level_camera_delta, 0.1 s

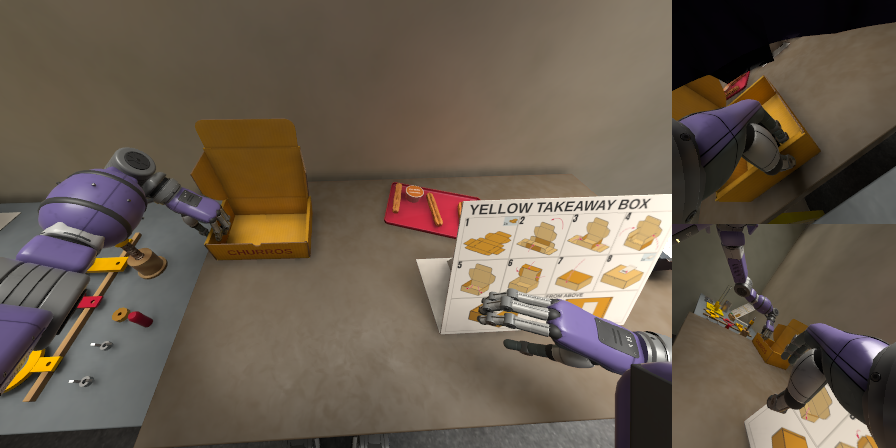R 267 390 102, -54 79 30, -69 -62 38, 62, tips 15 8 124, 21 85 125, 4 86 125, -12 86 122. L -323 478 364, 0 100 0, -100 0 6, 10, tips 16 -31 125, 22 -56 126, 4 -56 125, -13 -54 122. Base. Head -1 50. Camera 1319, 0 76 65, 100 0 0

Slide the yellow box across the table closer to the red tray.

R500500500500500500501t500500500i500500500m499500500 L500500500500500500521t499511500i500486499m500487500r500485500
